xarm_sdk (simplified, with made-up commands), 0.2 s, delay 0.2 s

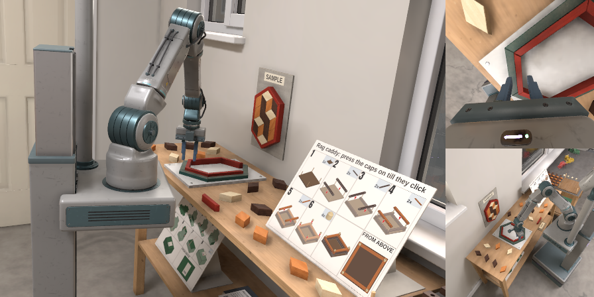R 311 401 62, 0 1 -100, 96 -29 -1, 32. Base. Camera -51 -1260 585, 28 92 -27, 96 -26 9
arm.set_servo_cartesian([311.4, 401.1, 61.6, -179.7, -0.6, 73.1])
arm.set_gripper_position(245)
base.move(0.0, 0.0, 0.0)

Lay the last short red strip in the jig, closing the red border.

arm.set_servo_cartesian([314.1, 316.2, 73.6, -177.5, 0.3, 80.2])
